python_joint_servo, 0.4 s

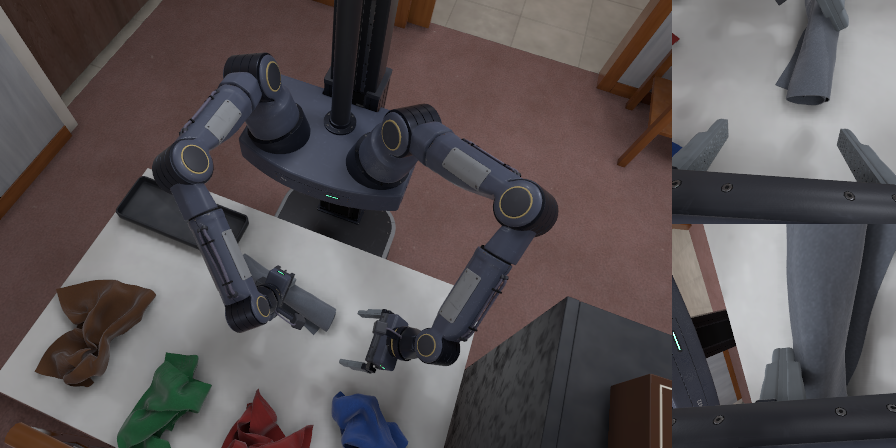R joints -7 80 28 59 -21 89 -42, 426 50 844, -66 9 -74, 74 -9 -67, 0. L joints 47 54 34 84 -5 58 -110, 500 244 856, 0 -71 -71, -100 0 0, 110. Torso joints 528. Base. Camera 798 261 1940, -45 -13 -88, -36 93 5
right.servo_j([-0.130, 1.389, 0.488, 1.034, -0.363, 1.562, -0.730])
right.gripper.move(0.000)
left.servo_j([0.814, 0.948, 0.594, 1.460, -0.084, 1.004, -1.915])
left.gripper.move(0.110)
torso.move(0.528)
base.move(0.000, 0.000, 0.000)

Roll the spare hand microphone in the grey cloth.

right.servo_j([-0.142, 1.408, 0.485, 0.944, -0.363, 1.625, -0.754])
